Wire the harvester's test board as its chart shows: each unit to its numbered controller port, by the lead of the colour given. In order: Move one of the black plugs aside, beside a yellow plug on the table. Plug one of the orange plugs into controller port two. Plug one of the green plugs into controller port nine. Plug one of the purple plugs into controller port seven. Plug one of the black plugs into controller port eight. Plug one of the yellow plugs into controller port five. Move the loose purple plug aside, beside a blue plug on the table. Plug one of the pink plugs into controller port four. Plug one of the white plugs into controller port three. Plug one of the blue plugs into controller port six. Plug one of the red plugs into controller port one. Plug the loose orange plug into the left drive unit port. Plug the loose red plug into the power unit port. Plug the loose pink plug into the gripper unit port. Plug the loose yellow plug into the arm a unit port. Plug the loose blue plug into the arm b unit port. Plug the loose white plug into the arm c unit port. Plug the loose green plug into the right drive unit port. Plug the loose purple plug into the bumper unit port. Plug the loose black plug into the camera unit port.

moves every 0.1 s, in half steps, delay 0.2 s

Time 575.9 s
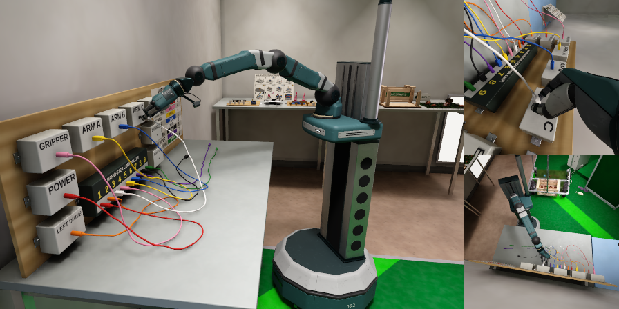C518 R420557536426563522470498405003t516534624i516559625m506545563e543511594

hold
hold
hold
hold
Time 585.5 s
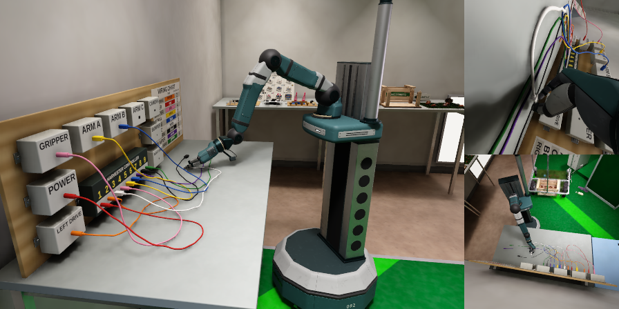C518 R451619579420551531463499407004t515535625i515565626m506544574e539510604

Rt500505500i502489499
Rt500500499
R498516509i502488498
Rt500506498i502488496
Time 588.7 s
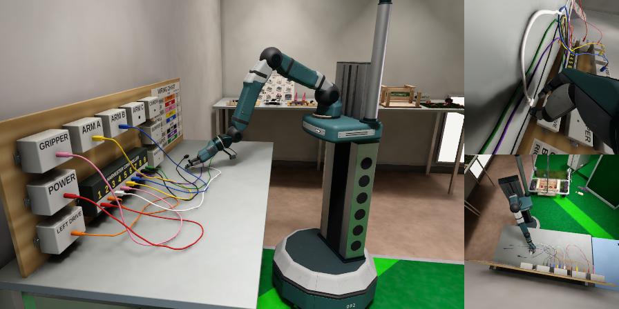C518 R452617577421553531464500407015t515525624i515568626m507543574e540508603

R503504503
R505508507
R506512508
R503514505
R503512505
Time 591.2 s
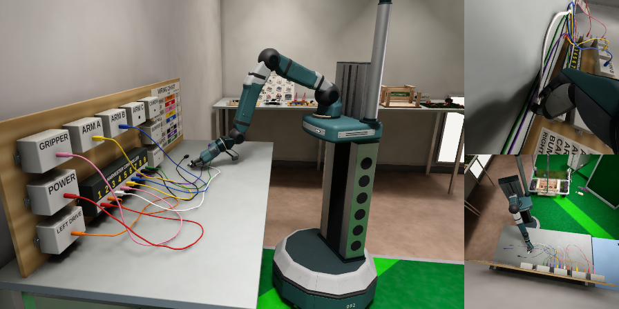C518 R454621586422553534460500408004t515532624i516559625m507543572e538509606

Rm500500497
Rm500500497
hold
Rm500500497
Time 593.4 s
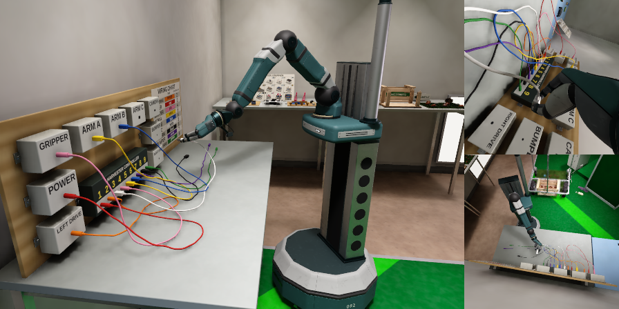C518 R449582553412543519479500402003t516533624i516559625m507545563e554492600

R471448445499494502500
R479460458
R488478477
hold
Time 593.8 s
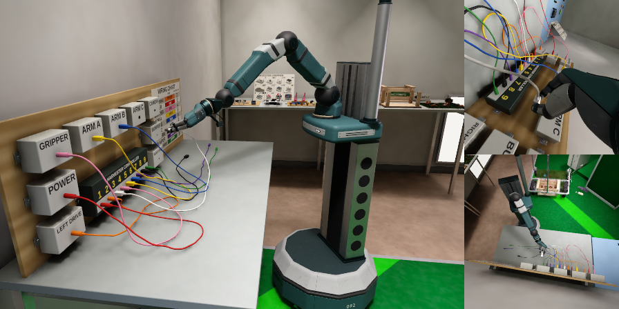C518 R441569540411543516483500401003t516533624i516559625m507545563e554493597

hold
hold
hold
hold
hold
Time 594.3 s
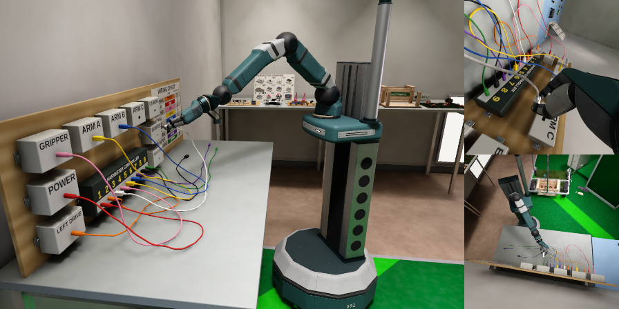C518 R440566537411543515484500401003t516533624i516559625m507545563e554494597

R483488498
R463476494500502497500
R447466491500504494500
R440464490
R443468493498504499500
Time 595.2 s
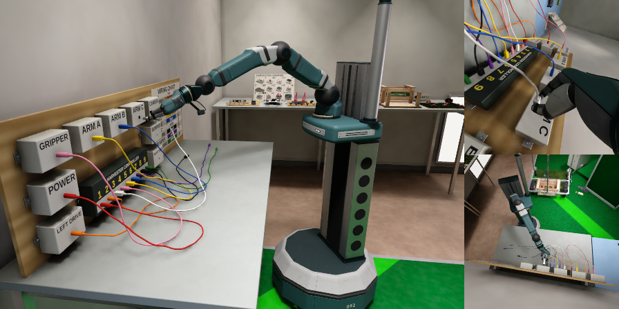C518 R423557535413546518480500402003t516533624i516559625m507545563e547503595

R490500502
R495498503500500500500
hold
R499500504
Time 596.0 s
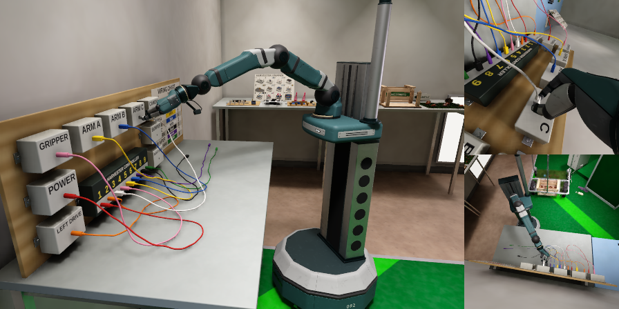C518 R420557536413546519479500402003t516533624i516559625m507545563e545506595

R499504502
R499504502
R497504500
hold
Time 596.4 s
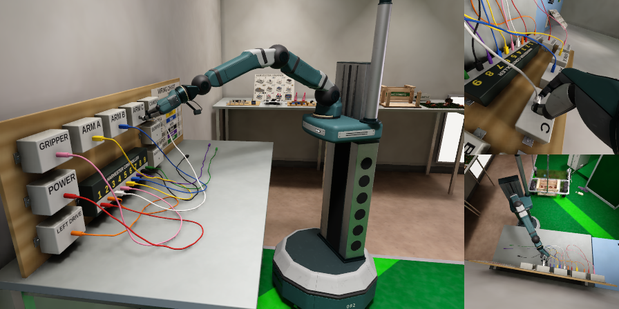C518 R420557536413546519479500402003t516534624i516559625m507545563e545506595

R496500502
R494498500
R494498500
hold
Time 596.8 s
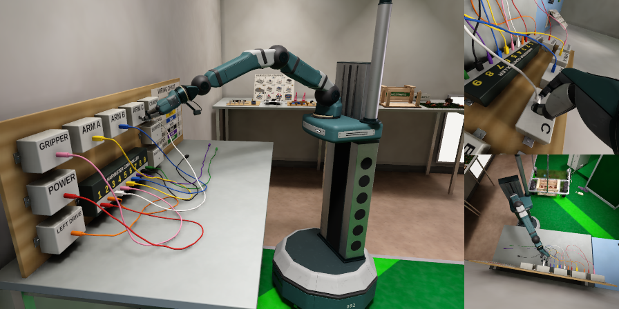C518 R420557536413546519479500402003t516534624i516559625m507545563e545507595

hold
hold
Rt500516494i503482493
hold
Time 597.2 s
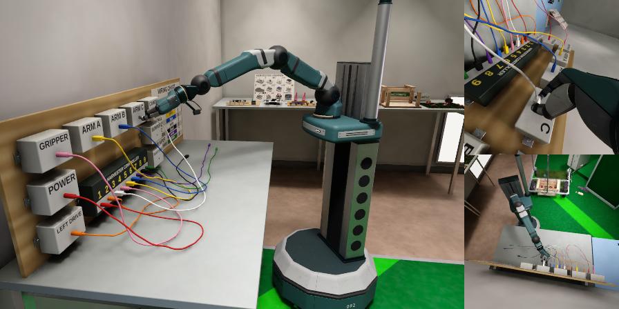C518 R419557536413546519479500402003t516534624i516559625m507545563e545507595

R496500502498502496500
R496496502495504490500
R496494499493506486500
R496494499496506483500
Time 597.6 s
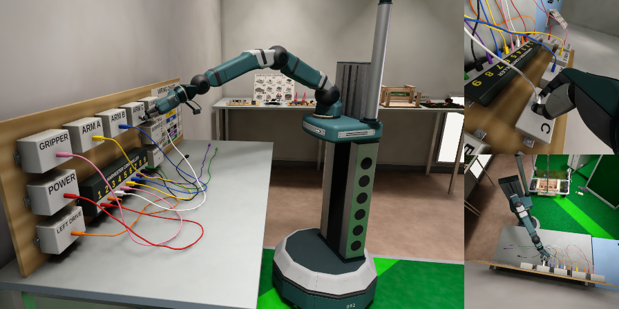C518 R419557536414548519478500402003t516533623i516559625m507545563e544507595

R494496500497506485500
R494496500498504487500
R494498500498504490500
R496498502498502493500
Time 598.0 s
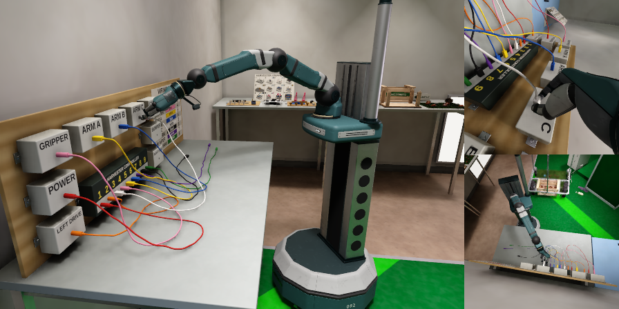C518 R419556536421557521474499403003t516533623i516559625m507545563e543509594

R496500502
hold
hold
R495500503t500517495
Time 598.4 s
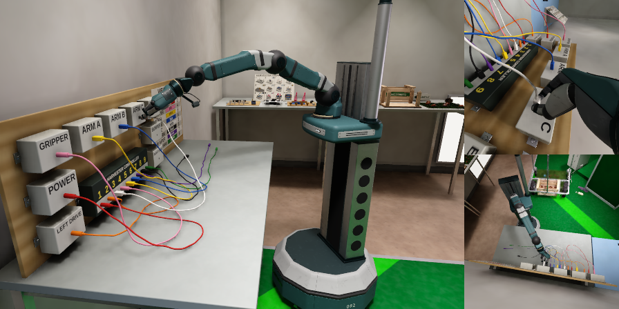C518 R419556536423560522473500404003t516533623i516559625m507545563e542511594

Ri503481493
R493502502
Rt501518494
R492502503
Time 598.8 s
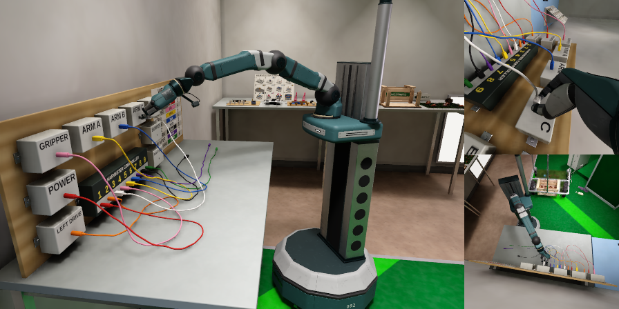C518 R419556536423560522473500404003t516533624i516559625m507545563e542512594

R492500503500502500500
R492500503
R492502503
hold
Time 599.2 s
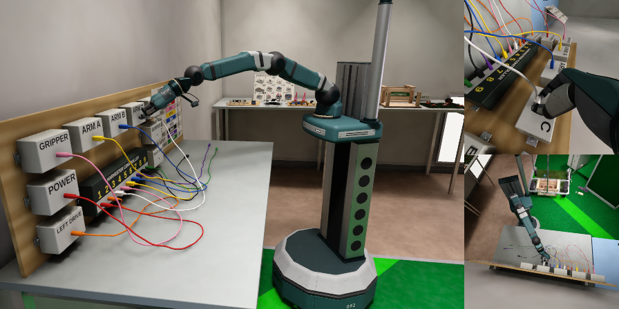C518 R418556536424561522472500404003t516533624i516559625m507545563e542513594

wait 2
R492502503t501520493i504479492
R489502504i504479491
R488504505
R488506505t499521492
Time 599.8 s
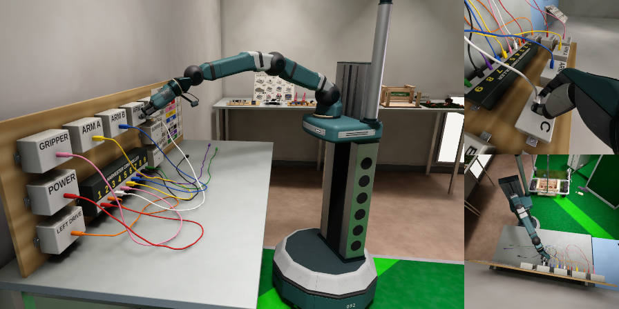C518 R418555536424561522472500404003t516533624i518558625m507545563e541513594

R488506505
R486504507
R485504505
R483506507
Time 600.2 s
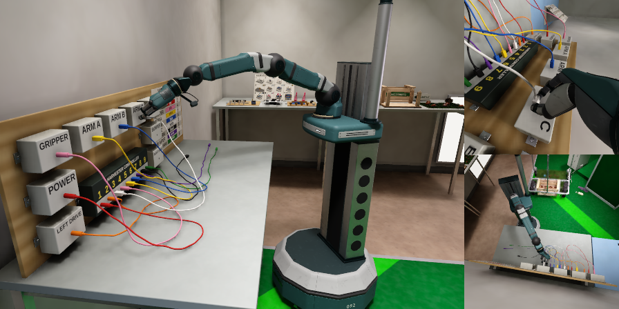C518 R417555536424561522472500404003t517533624i519558625m507545563e541514594

R485506508500502500500
Rt501521492
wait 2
R493504505500500500500t500519493i500481492
R500502503t500514496i500486495
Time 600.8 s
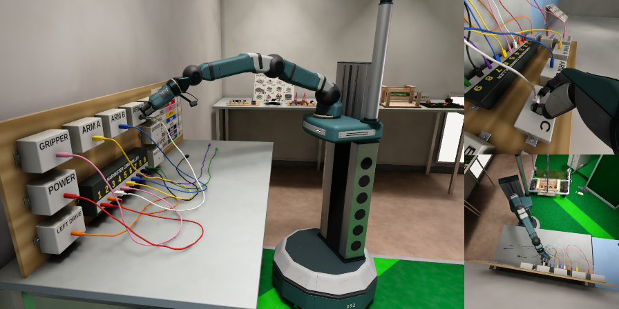C518 R417555536424561522472500404003t517533624i519558625m507545563e540515593

R500500503t500505499i500495499
R497498503t502499500i503501500
Rt501497500i501502500
Rt501497500i501502500
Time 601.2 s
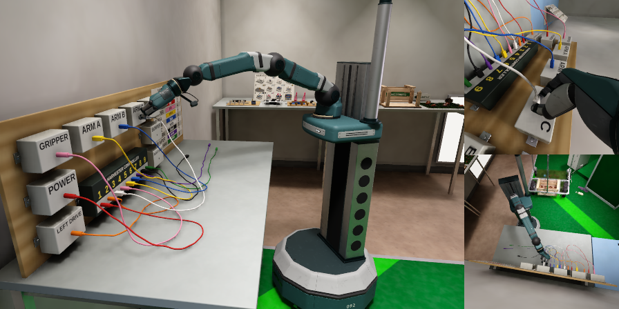C518 R417555536424561522472500404004t516533624i517559625m507545563e541514594

hold
hold
Ri501500499
R503500500500498503500
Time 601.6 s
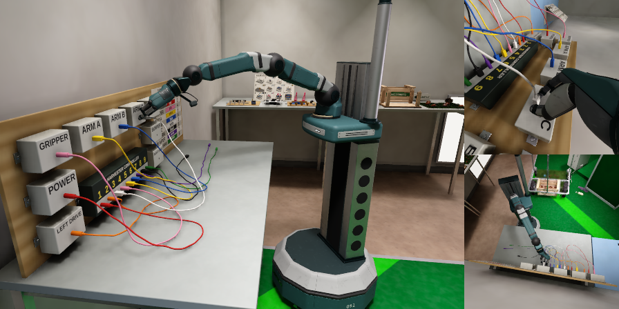C518 R417555537424561522472500404009t518530624i519562626m507545563e541514594

R515504497502494513500
R530506496506490524500
R537506497508488528500t499500500i498502501m500499503
R535508499506488526500t498500500i497502501m500499507
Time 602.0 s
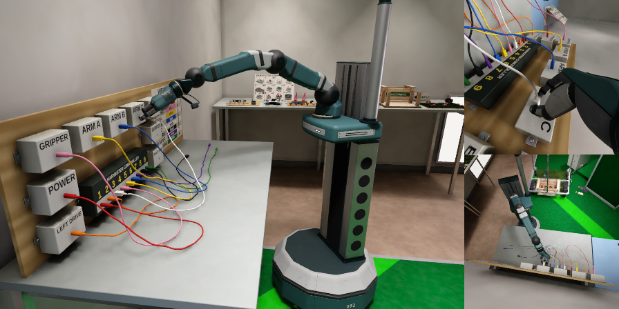C518 R419556536419556521475499403009t518529624i520562625m507545563e542511594

R521506500504494517500i497502500m499498507
Ri497501500m499500506
R500500500m499500505
Rt499505500i499496500m500501504
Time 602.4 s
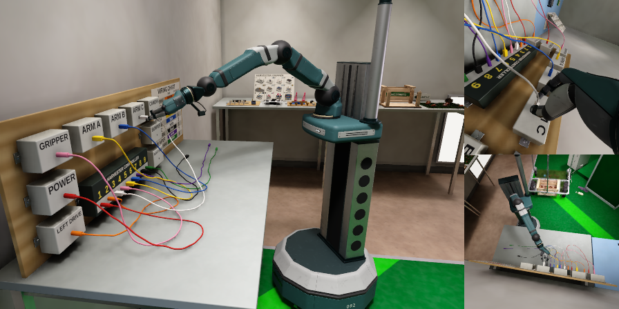C518 R424556535411541517481500402009t516529624i517564625m507543570e548502595

Ri500494500
hold
Rt500504500i501494500
Rt500504500i501494500
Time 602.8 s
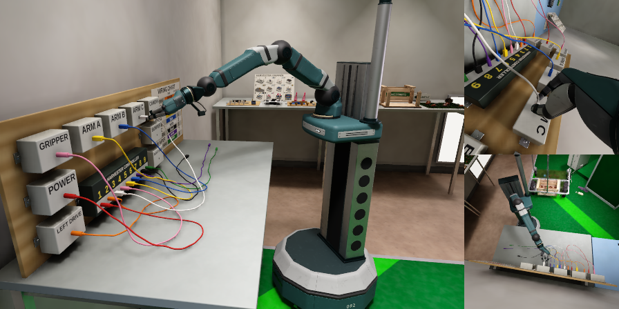C518 R424556535411542517481500402004t515533624i515560626m506544574e548502595

Ri501494500
Rt500504500i501494499
Rt500501500i500498499
Rt500506498i501492497m500500499
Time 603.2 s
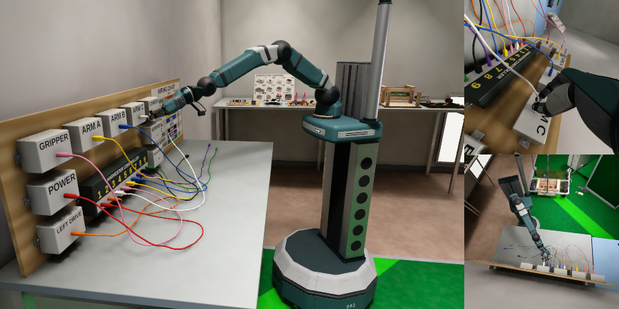C518 R424556535411542517481500402000t515537624i516555626m506544574e548502595

Rt501512496i502486495m500500497
Rt501516494i503482493
R497500500m500500497
R493500502m500500497
R488500505m500500497
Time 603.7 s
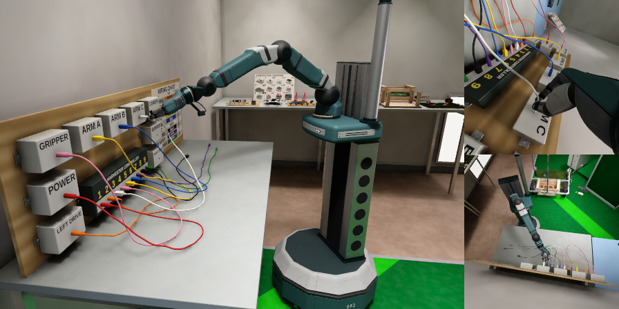C518 R424556535411542517481500402000t515538624i516553626m506544571e548502595

R482500508500502500500m500500497
R480502514m500500497
R476502522500504500500
R479502521m500500497
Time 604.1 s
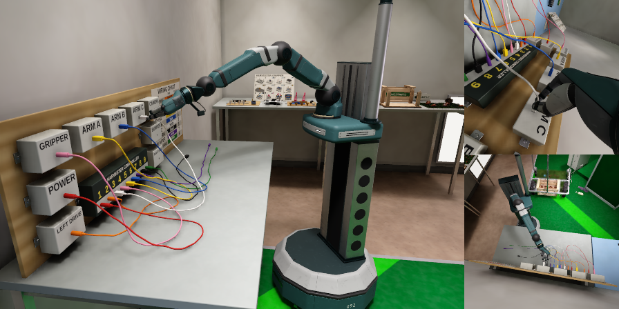C518 R424556535411542518481500402000t516538624i516553626m506544568e547503595

R480502523
R480506520m500500497
R478506516
R478504510
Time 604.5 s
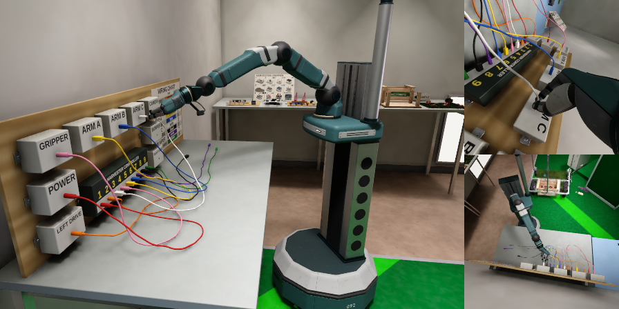C518 R423556536411542518480500402000t516539624i516555626m506544564e547503595

R478502510
R478500513
R480498514
R480500514
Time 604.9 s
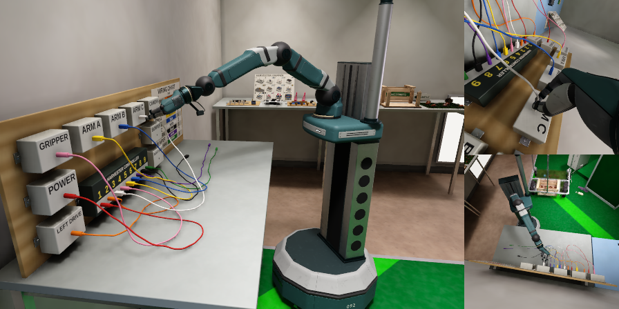C518 R423556536411542518480500402000t516539624i517554626m506544563e547503595

R480504511
hold
hold
R492502506500500500500
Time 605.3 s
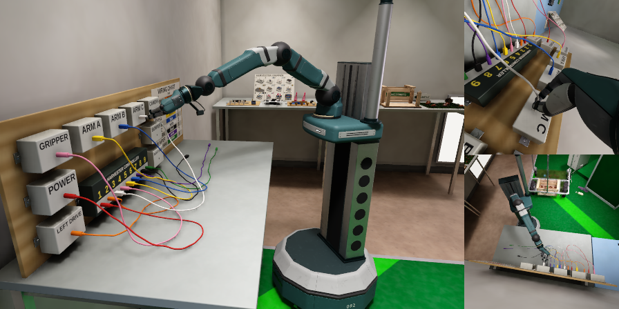C518 R423556536411542518480500402000t516538624i517554626m506544563e547504595

R502502501
R506502500
R504500501500500500500
R504500501
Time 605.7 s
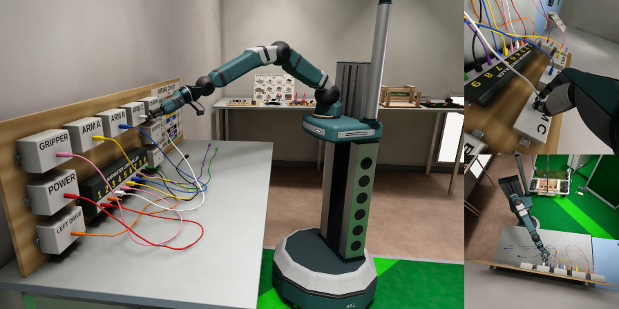C518 R423556536411542518481500402000t515539624i516554626m506544563e547503595

hold
R503500500
hold
Rm500501500
R503500503t502509497i502489496m500500502
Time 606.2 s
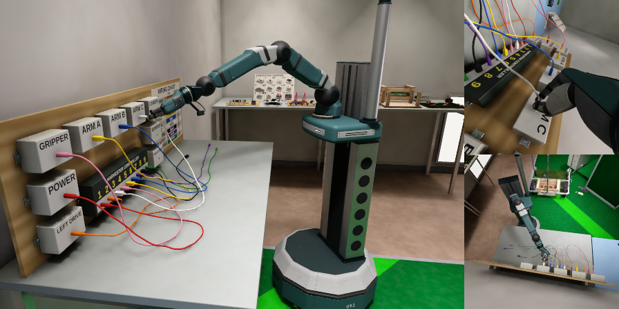C518 R423556536411542517481500402000t515538624i516554626m506544563e547502595

R502500504t501499499i500501498m500499507
Rt501492500i499509499m500499506
Rt500491500i498511499m500500508
R508494499t500492501i498511501
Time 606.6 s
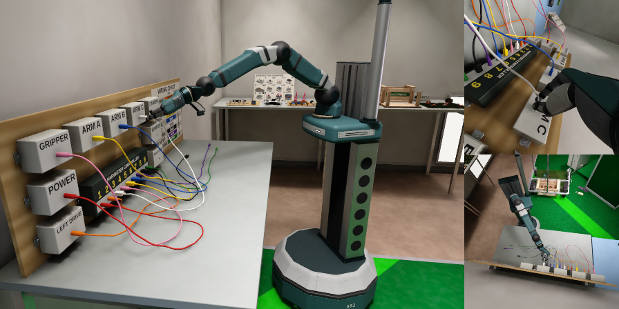C518 R423557536411542517481500402000t515538624i517554626m506544565e547503595

R515492497500498500500t500496501i499505501m500499503
R531484495t500499500m500500502
R546478495500496500500i500499500
R565472504500496500500
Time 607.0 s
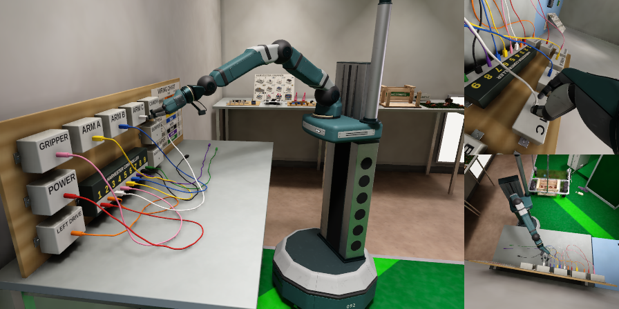C518 R425556535411542517481500402011t515529624i515565625m506544573e549501595

R582470510500496500500
R592470519500496500500
R593474527501496498500
R579478528
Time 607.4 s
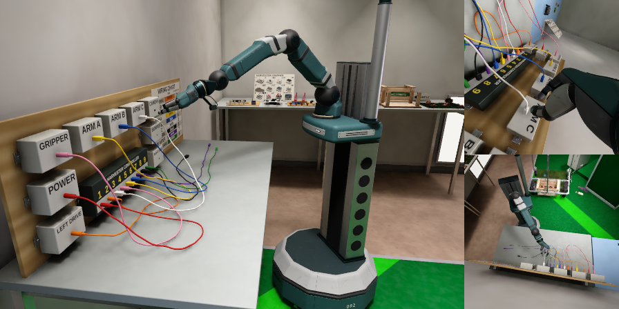C518 R439550535410542514484500401010t515529624i515565625m507543574e558489598

R558484524500498500500
R531492513
R509498505
hold
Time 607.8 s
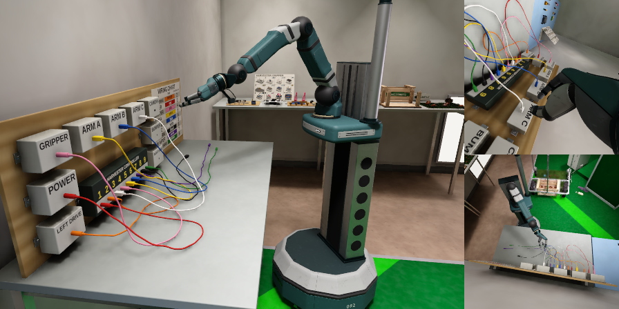C518 R456545540410541512487500401010t515529624i515565625m507544574e571478604

hold
hold
hold
hold
R499500502
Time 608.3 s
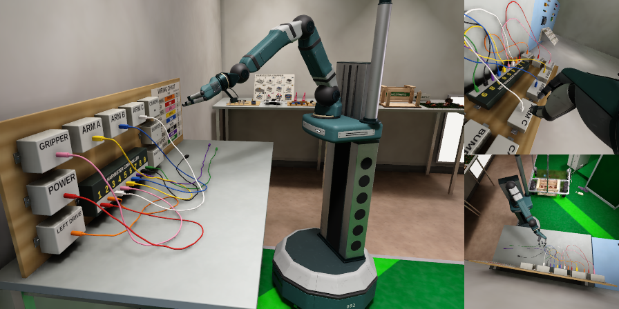C518 R457545541410542512487500401010t515529624i515565625m507544574e572477605

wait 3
Rt500499501i500502501
Rt500490502i500512502
Rt500476502i499526501
Rt501468500i500535498
Rt500468497
Ri501517497
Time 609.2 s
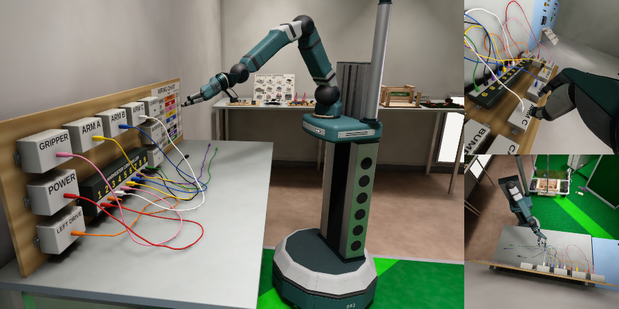C518 R457545541410542512487500401025t515520626i515576627m507544574e572477605

hold
Rt500496499
hold
hold
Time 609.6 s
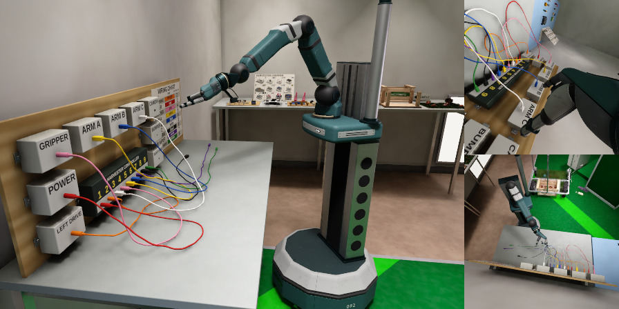C518 R457545541410542512487500401070t515489623i515604624m507544574e572477605

hold
R505506525500504497500t500511501i500487501
R508512552498508496500
R513514577497512495500t500513501i500488500
R515520592497516492500t500510497i500490489
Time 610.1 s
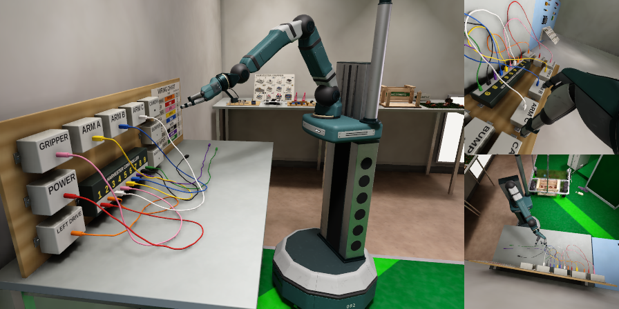C518 R458546545411543513485500401062t515493624i515597626m507544574e572477606

R516522601495518490500t500511491i500488483
R516524607495520490500t501513483i501489484
R518522608497520492500t500510485i501491491
R518522608497520492500t501511490i502490497
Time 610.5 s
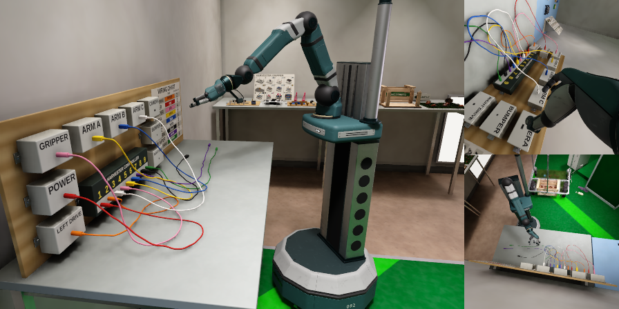C518 R461551564415548522474497404038t515508620i515580613m507544574e576473612

R518522608495522493500t501511496i501494499
R518522608495522493500i500495500
R519520606495522493500t500500499i500499499
R522520609495524493500t500500499i501497499m500500498
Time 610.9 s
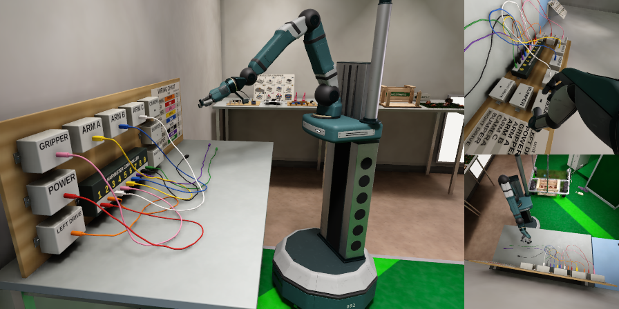C518 R466556587422554532460496409020t517522607i517570607m507544574e581470619

R523520610495524493500t500499500i500499500m499500500
R525518609495524493500t500503500
R529518607495524493500t500501500i500499500m500500501
R530518606495524493500t500505499i501495499m500500498
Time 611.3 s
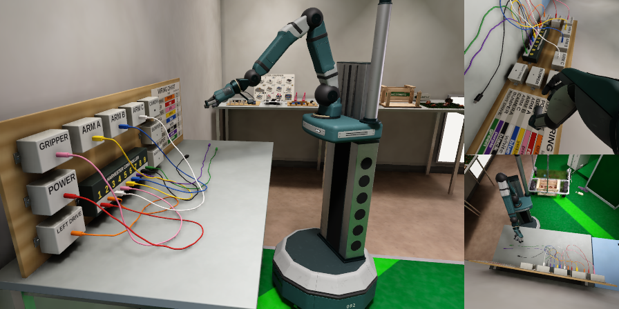C518 R472561612432559543443494418018t517523606i517568607m506544574e586468625

R533518605495526493500t500501500i500499500m501500500
R535518607494526495500t500504499i500497499m500500498
R539518605495526496500t500499501i499503501m500500502
R542518605495526496500m500500501
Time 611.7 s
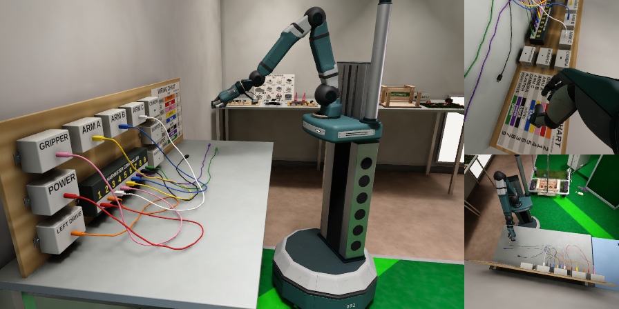C518 R479565631442564551430494428013t517526606i518566607m506543573e589467628

R544518605495528496500
R544518605495528496500
R546518603495530496500
R550518601493530496500
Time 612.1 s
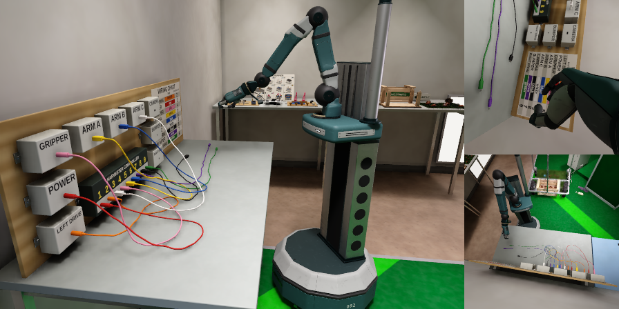C518 R489569652454567558418493444015t517526607i517568608m506543574e592466631

R554518600494530498500
R557518599494530498500
R560518599494532498500
R561518598494532498500
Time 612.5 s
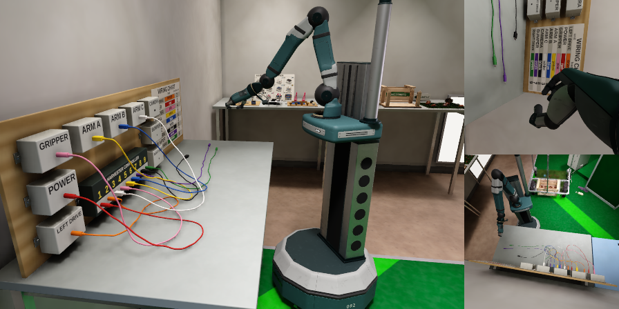C518 R500573672469571563408492463015t517526607i517568608m506543574e594466634

R563516595494532498500
R565518593494532498500
R566518592494532498500
R568520593493532499500
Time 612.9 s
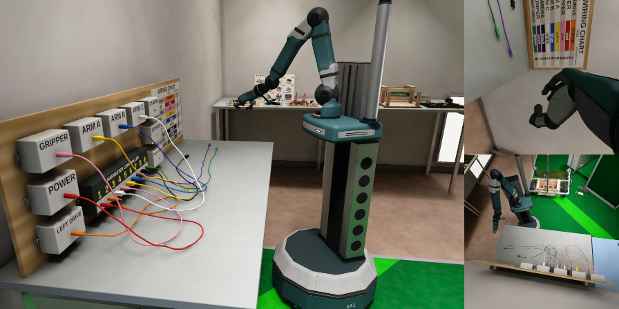C518 R513577691484575564401492485015t517526607i517568608m506543574e595466638

R572520591493534499500
R573520590493532499500
R573520590494532500500
R573520590494532500500
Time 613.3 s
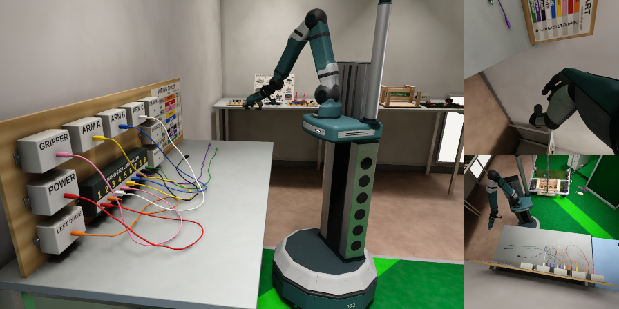C518 R528581709500579561401492509015t517526607i517568608m506543574e594467643

R574520585493532502500
R572520581493530502500
R563518571494526500500
R551514557497520500500
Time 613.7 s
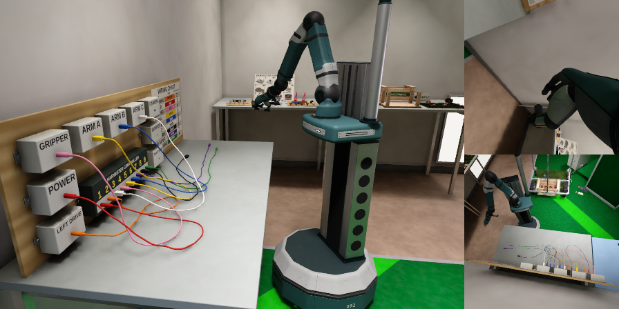C518 R543586726512582555406492533015t517526607i517568608m506543574e594469650

R531506532
R514502512500504500500
R505500504
hold
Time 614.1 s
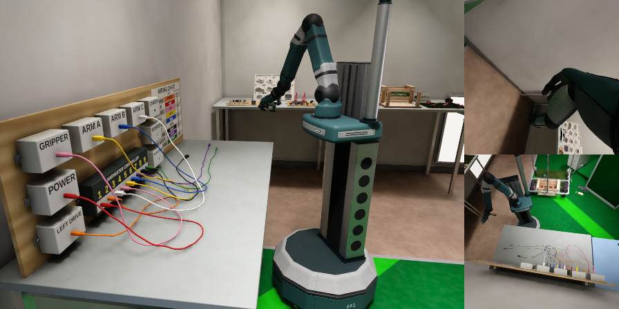C518 R552589735518584552410493543015t517526607i517568608m506543574e594471657

hold
hold
hold
R501500498
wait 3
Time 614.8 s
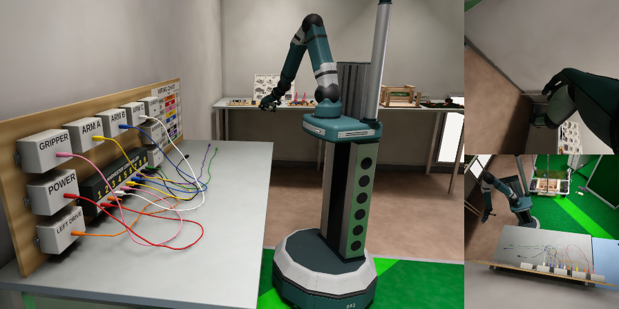C518 R552589735519584552410493544015t517526607i517568608m506543574e594471657

B500500503
B500500513
B500500527
B500500541
R498498499 B500500554
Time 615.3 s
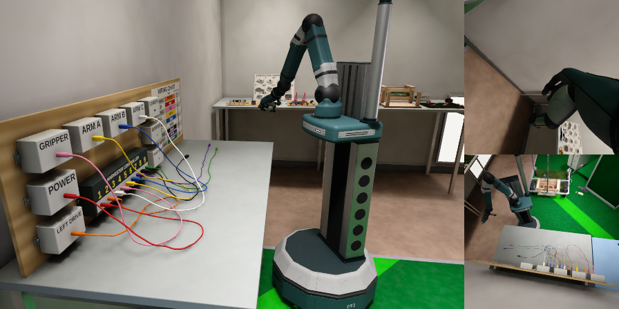C518 R551589734518584552410493543015t517526607i517568608m506543574e594471656

B500500564
B500500570
B500500573
B500500574
